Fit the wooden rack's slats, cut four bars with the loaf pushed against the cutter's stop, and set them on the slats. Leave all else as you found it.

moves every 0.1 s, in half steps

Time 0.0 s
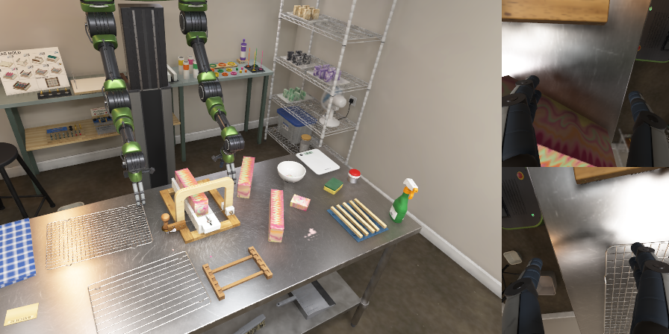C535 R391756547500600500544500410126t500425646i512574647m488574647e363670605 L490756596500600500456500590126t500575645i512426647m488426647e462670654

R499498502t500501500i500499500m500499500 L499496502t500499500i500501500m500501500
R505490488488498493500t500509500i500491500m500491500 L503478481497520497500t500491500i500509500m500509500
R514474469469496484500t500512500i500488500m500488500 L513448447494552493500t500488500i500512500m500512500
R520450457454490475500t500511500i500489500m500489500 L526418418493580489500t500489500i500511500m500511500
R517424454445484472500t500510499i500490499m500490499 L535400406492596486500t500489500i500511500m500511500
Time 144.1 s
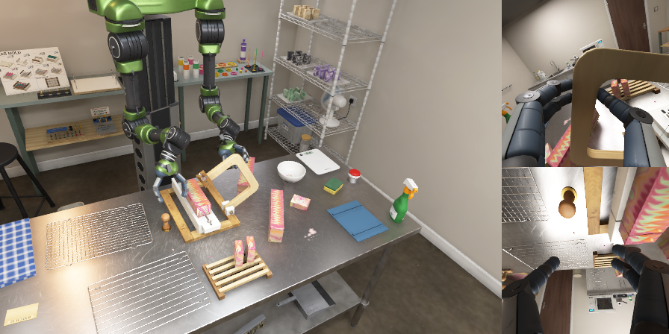C535 R444722506525586456587500549076t500453645i512547647m488546646e384697595 L508699540549501413422545457029t500523645i512476646m488476646e459697675

R655522543504500501500 L619562573461498564500
R628528536504500501500 L614576569461498564500
R592532527 L602582562465498561500
R552526517 L570564545473498545500
L536536525
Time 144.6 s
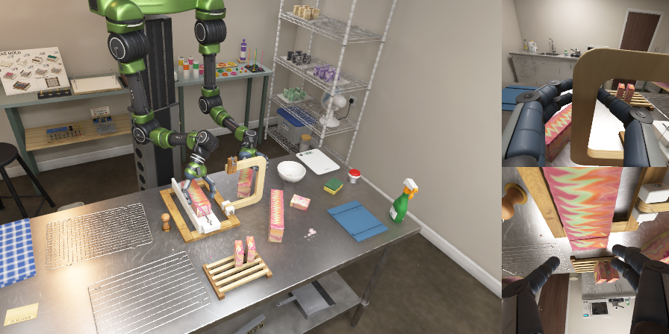C535 R469728513523587457587501549076t500453645i512547647m488546646e397696587 L530713553549500413413498451029t500523645i512476646m488476646e461697674

hold
R499500502 L502502506
hold
hold
R499514502
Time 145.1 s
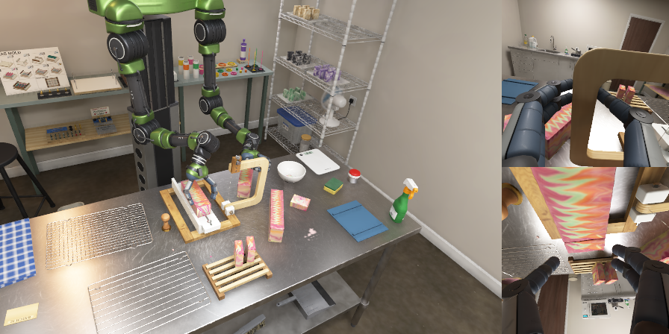C535 R470729513524587458587500549076t500453645i512547647m488546646e398696587 L532715554549500413413493451029t500523645i512476646m488476646e462697673

R499528504
R497540505
R497544505t500505500i500496500m500495500
R497542505i500495500
R499538504
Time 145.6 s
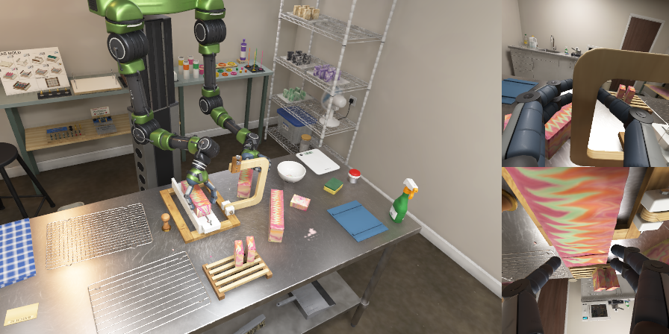C535 R470736513524587458587500549071t500456645i512544647m488543646e396696587 L532715554550500413413493451029t500523645i512476646m488476646e462697673

R499526504t500503500i500498500
R499512502t500506500i500496500m500495500
Rt500501500i500499500m500499500
Rt500504500i500496500m500496500
Rt500499500i500495500m500495500
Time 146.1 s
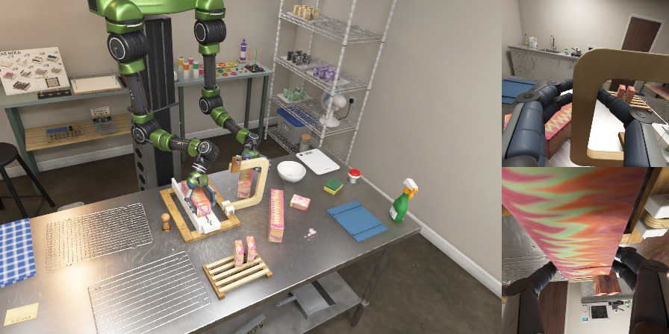C535 R470740513524587458587500549063t500460645i512541647m488540646e396696587 L532715554550500413413493451029t500523645i512476646m488476646e462697673

hold
Rt500499500i500495500m500501500
Rt500503500i500499500m500499500
Rt500507500i500497500m500496500
Rt500510499i500494499m500493499
Ri500493499m500493499
Rt500509499i500491499m500492499
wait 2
R499466502
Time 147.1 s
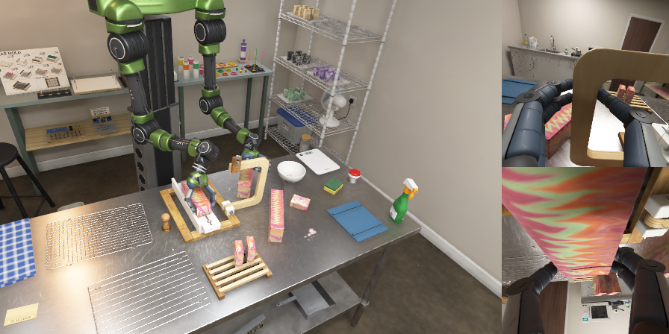C535 R470739513524587458587500549058t500462645i512537647m488537646e396696587 L532715554550500413413492451029t500523645i512476646m488476646e462697673

R500434500500498500500
R504414491500494500500
R509416479500486500500
R521436455500472500500
R533454431500458500500
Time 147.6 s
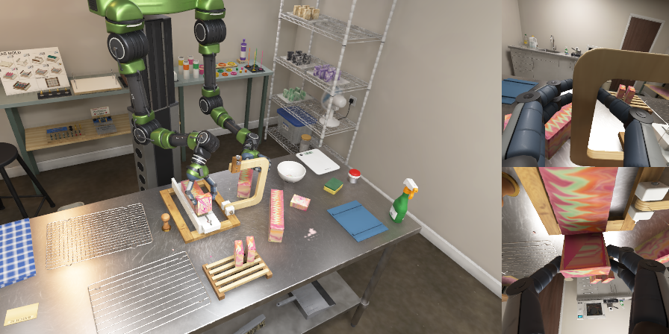C535 R472726510527588460583500555058t500462645i512537647m488537646e399696585 L532715554550500413413493451029t500523645i512476646m488476646e462697673

R545478405500444500500
R554494386500432500500
R561504374500426500500
R563508367498422499500
R565508364497422497500
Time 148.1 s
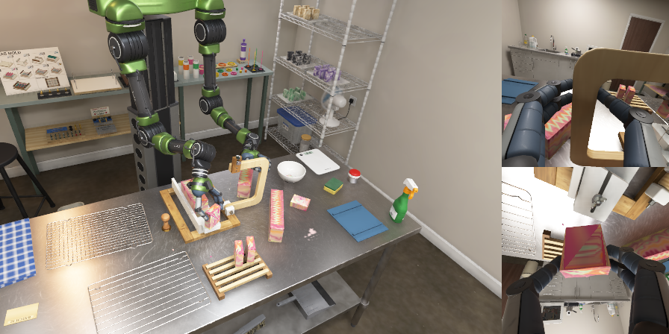C535 R484725488541588477550499587058t500462645i512537647m488537646e407693573 L532715554550500413413493451029t500523645i512476646m488476646e462697673

R563508365497422497500
R562508369497424497500
R557512375497428497500
R550522393497440497500
R539532415498452499500
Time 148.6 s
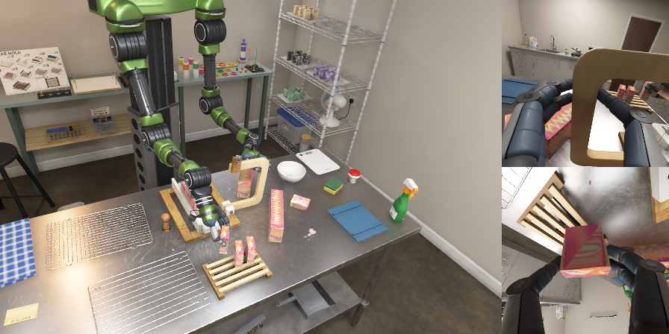C535 R497728462548588501500499600058t500462645i512537647m488537646e418680549 L532715554550500413413493451029t500523645i512476646m488476646e461697673

R525546448499470498500
R513554472499482498500
R504542491
R500524500
hold
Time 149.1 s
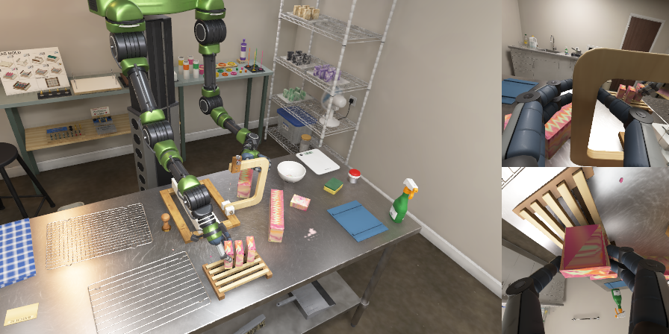C535 R500737454548587508485499599058t500462645i512537647m488537646e423670538 L532715554550500413413493451029t500523645i512476646m488476646e461697673

hold
R499496504
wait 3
R499494504
hold
hold
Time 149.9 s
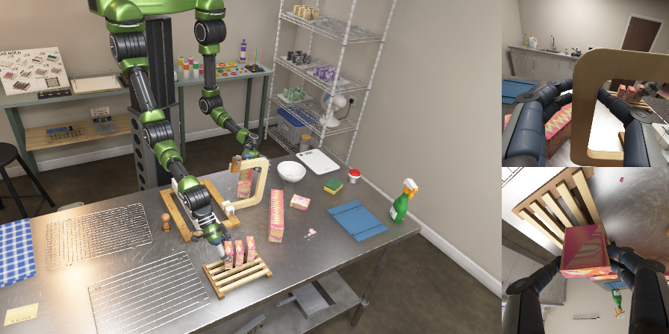C535 R500738455548587508485499599058t500462645i512537647m488537646e423671538 L532715554550500413413493451029t500523645i512476646m488476646e461697673

hold
R500508508
R501520510498500501500
R501524510
R500520506t500507499i500494499m500494499
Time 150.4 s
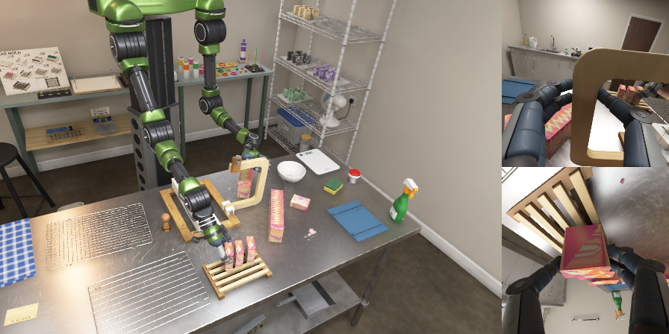C535 R500741455548588507485500599058t500462645i512537647m488537646e423671539 L532715554550500413413493451029t500523645i512476646m488476646e461697673

R499514504t500502500i500498500m500498500
Rt500499500i500501500m500501500
Rt500498500i500502500m500502500
Rt500497500i500504500m500504500
Rt500496500i500504500m500505500
Rt500493500i500507500m500507500
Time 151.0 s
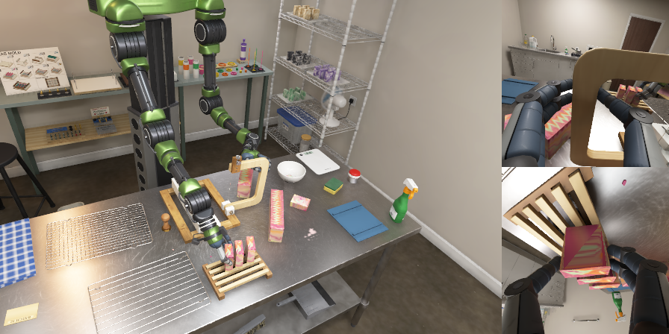C535 R501742455548588507485500599065t500458645i512541647m488541647e424670538 L532715554550500413413493451029t500523645i512476646m488476646e461697673

hold
hold
hold
R497466503
R495436505499502498500
